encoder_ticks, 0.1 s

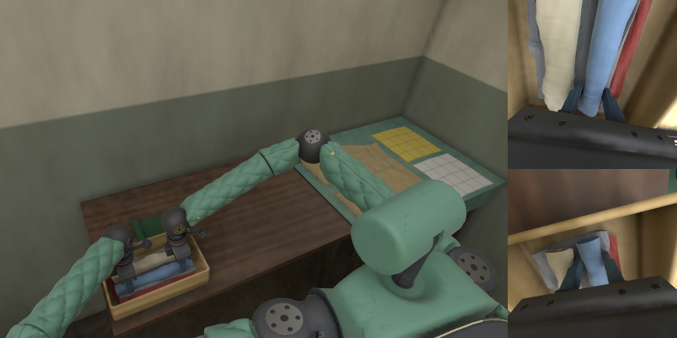R joints 102 -14 -112 88 -73 66 -3, 561 385 28, -5 -1 -100, -99 -15 5, 37. L joints 80 91 -91 122 85 -83 -50, 532 560 29, -6 0 -100, -99 -14 6, 38. Torso joints 592. Camera -224 486 1073, 72 -32 -62, -35 -93 7
3214,1891,770,3049,1215,2796,2008,37,2956,3078,1007,3438,3017,1108,1482,38,592

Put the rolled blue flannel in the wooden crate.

3218,1891,770,3055,1210,2793,2015,42,2956,3082,1008,3443,3012,1113,1485,41,592
